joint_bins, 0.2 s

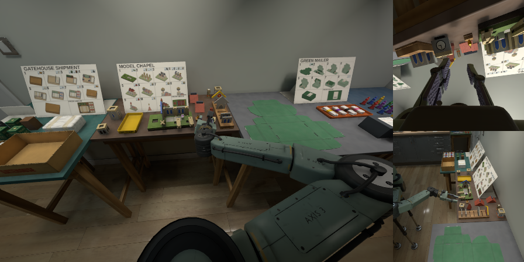R joints 80 101 -99 139 14 -65 -68, 768 -102 932, 94 -16 -30, 23 94 24, 38. Torso joints 611. Base. Head -5 43. Camera 239 -7 1346, 73 -7 -68, -9 -100 0

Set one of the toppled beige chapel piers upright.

132 118 111 132 82 136 126 81 128 128 128 128 128 128
